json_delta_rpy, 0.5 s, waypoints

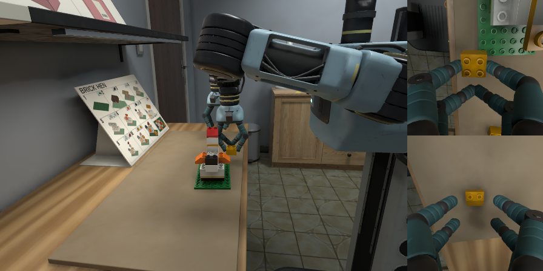R 422 -263 873, 1 7 -100, 99 -11 0, 46, tips 18 -31 131, 19 32 131, -19 31 131, -19 -31 131. L 353 -57 866, -3 2 -100, 100 7 -3, 24, tips 18 18 129, 19 -22 131, -19 -5 125, -19 4 125. Base. Camera 285 691 1157, 19 -93 -32, -98 -19 -4

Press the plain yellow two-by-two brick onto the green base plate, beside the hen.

{"right": {"position": {"x": -0.2, "y": 0.2, "z": 0.1}, "thumb": {"thumb_x": 0.0, "thumb_y": 0.3, "thumb_z": 0.0}, "index": {"index_x": 0.0, "index_y": -0.2, "index_z": 0.0}, "middle": {"middle_x": 0.0, "middle_y": -0.2, "middle_z": -0.3}, "ring": {"ring_x": 0.0, "ring_y": 0.4, "ring_z": 0.1}}, "left": {"position": {"x": 23.0, "y": 2.7, "z": -6.4}, "rotation": {"roll": -0.1, "pitch": -0.4, "yaw": 4.1}, "grip": 0.08, "thumb": {"thumb_x": 0.0, "thumb_y": -31.0, "thumb_z": -16.0}, "index": {"index_x": 0.0, "index_y": 49.5, "index_z": -37.5}, "middle": {"middle_x": 0.0, "middle_y": 30.5, "middle_z": -24.6}, "ring": {"ring_x": 0.0, "ring_y": -29.0, "ring_z": -23.0}}}
